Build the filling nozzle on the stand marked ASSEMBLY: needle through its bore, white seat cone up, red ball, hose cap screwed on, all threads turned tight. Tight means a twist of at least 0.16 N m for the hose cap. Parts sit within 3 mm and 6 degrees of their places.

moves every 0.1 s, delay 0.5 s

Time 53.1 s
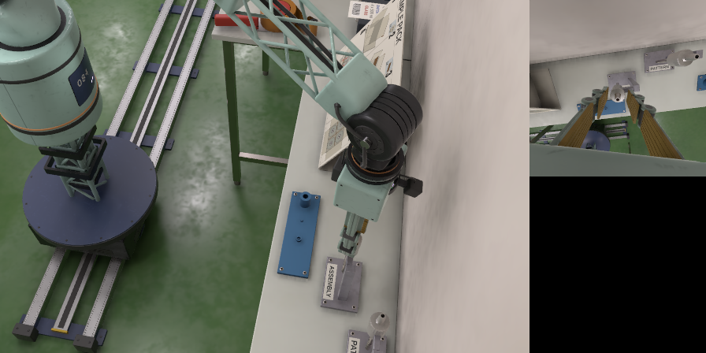C555 R542746386500600500456500410048e455624456

R500500500500459500500
R500500500500459500500
R500500500500459500500
R500500500500459500500
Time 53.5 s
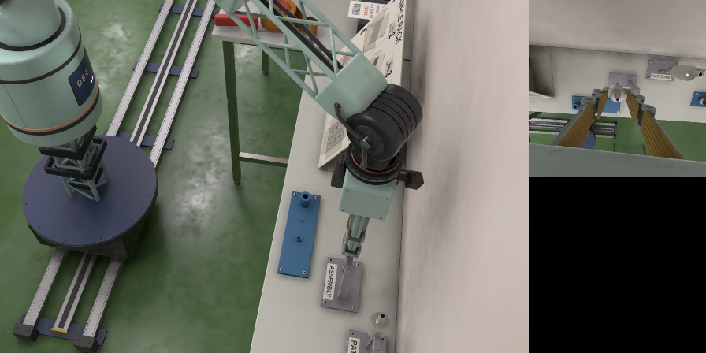C555 R542746386500600500490500401048e455624456

R500500500500460500500
R500500500500460500500
R500500500500459500500
R500500500500459500500
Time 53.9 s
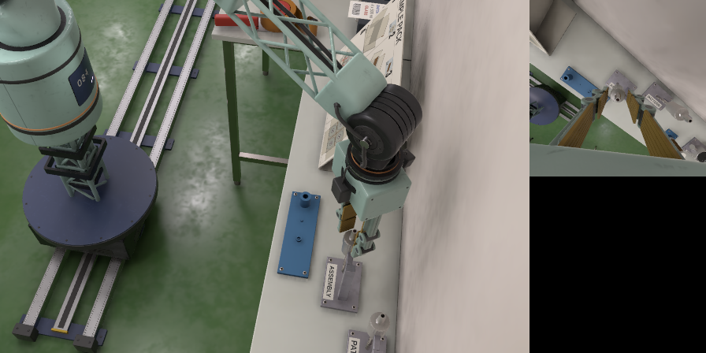C555 R542746386500600500550500413048e455624456

R500500500500459500500
R500499500500459500500
R500499500500460500500
R500500500500460500500
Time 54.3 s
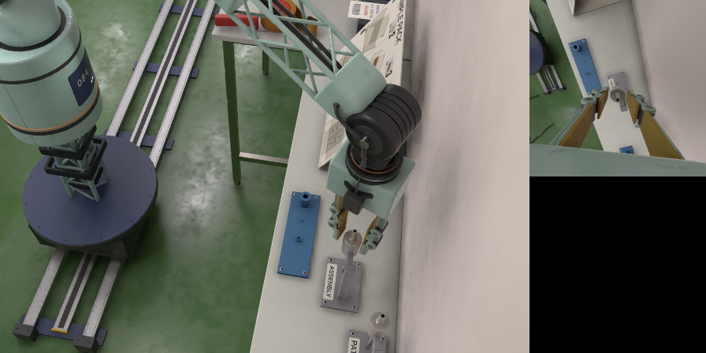C555 R542746386500600500591500458048e455624456

R500501500500459500500
R500500500500459500500
R500500500500459500500
R500500500500460500500
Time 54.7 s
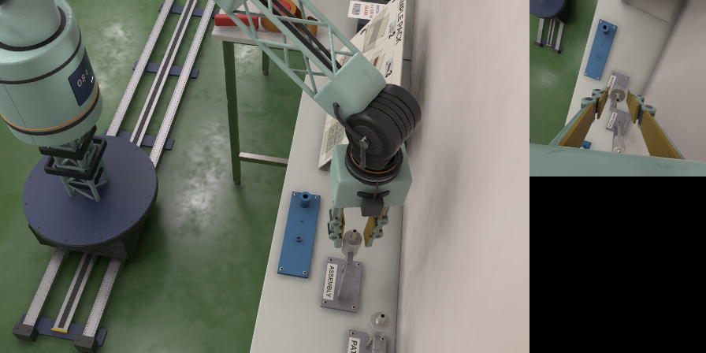C555 R542745386500600500597500525048e454623456

R500500500500460501500
R500500500500459500500
R500500500500459500500
R499500500500459500500
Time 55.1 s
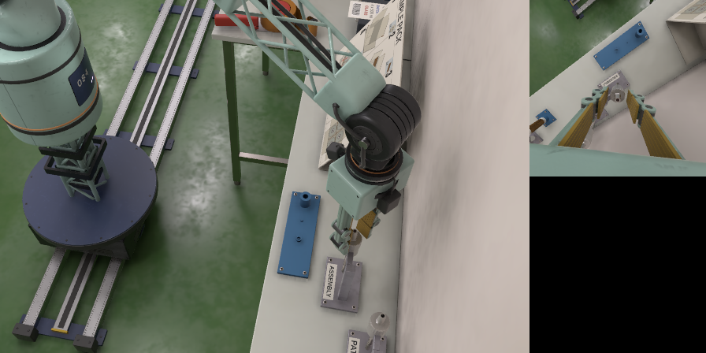C555 R542746386501600500570500572048e454624456

R500500500500459500500
R500500500500459500500
R500500500500460500500
R500500500500460500500
